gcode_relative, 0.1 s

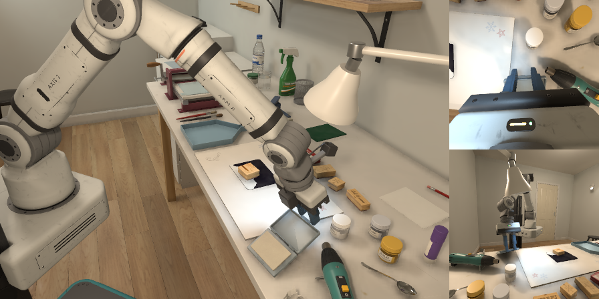R 237 -622 79, 33 -22 -92, -56 -83 0, 28. Camera -380 -691 583, 79 36 -49, 41 -91 0

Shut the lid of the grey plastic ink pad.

G91 G1 X-1.5 Y1.4 Z1.6 A-1.7 B-2.6 C0.3 S26.7
